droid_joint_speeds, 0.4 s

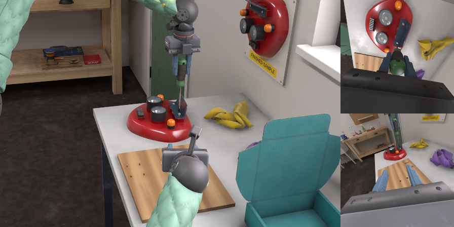R joints 70 25 -64 108 -70 43 -32, 669 209 963, -16 95 -26, 99 16 -1, 50. L joints -5 135 -10 104 -49 68 118, 622 637 1006, -1 3 -100, 91 41 0, 32. Torso joints 463. Camera 741 -808 1608, -9 88 -47, 99 12 4

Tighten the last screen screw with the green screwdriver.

[0.00, 0.00, 0.00, 0.00, 0.00, 0.00, 0.00, 0.55, 0.00, -0.05, 0.04, 0.00, -0.05, 0.03, 0.04, 1.00, -0.001]
